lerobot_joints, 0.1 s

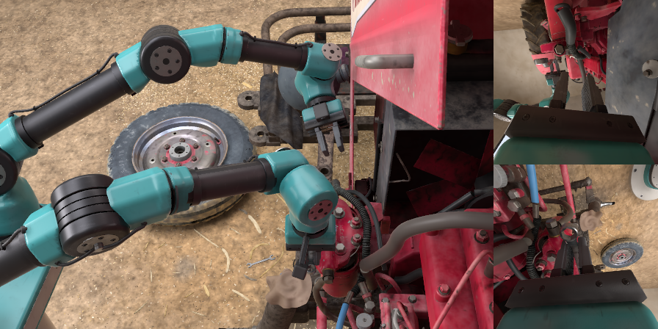R joints -28 68 51 -19 71 -60, 762 83 942, 1 0 -100, -99 -10 -1, 12. L joints 20 57 47 52 80 -125, 783 374 955, 30 -89 -34, 94 20 29, 25. Camera 836 -598 1972, -18 65 -74, 98 17 -9
{"right_j1.pos": -27.9, "right_j2.pos": 67.8, "right_j3.pos": 51.4, "right_j4.pos": -19.0, "right_j5.pos": 71.0, "right_j6.pos": -60.2, "right_grip.pos": 13, "left_j1.pos": 20.4, "left_j2.pos": 56.6, "left_j3.pos": 46.7, "left_j4.pos": 52.5, "left_j5.pos": 80.1, "left_j6.pos": -125.1, "left_grip.pos": 27}

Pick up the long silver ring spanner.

{"right_j1.pos": -27.7, "right_j2.pos": 68.0, "right_j3.pos": 50.8, "right_j4.pos": -17.3, "right_j5.pos": 72.3, "right_j6.pos": -59.5, "right_grip.pos": 0, "left_j1.pos": 20.4, "left_j2.pos": 56.6, "left_j3.pos": 46.7, "left_j4.pos": 52.5, "left_j5.pos": 80.1, "left_j6.pos": -125.1, "left_grip.pos": 27}
